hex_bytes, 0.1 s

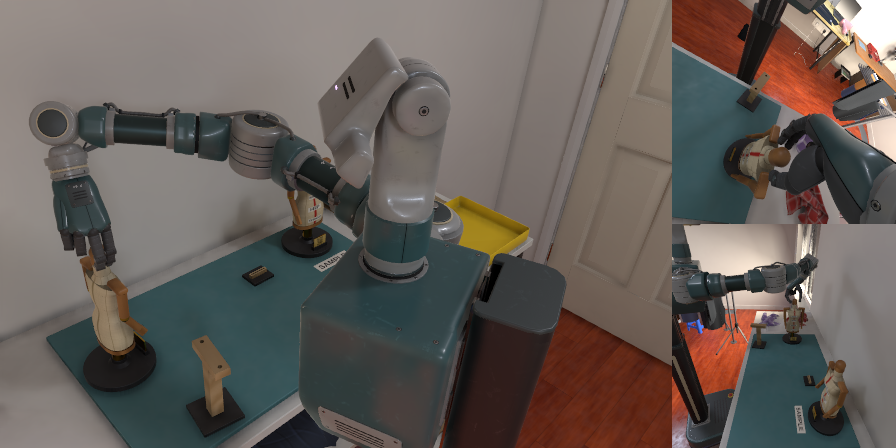R -378 600 824, -12 98 16, 54 19 -82, 40, tips 15 19 125, 24 74 125, 7 74 125, -10 40 66, -21 39 60. Base. Camera 891, 3 54 84, 100 -5 0

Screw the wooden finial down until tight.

8038008087FE7F67CB946800800800800800800800800800800800800800800800800800800
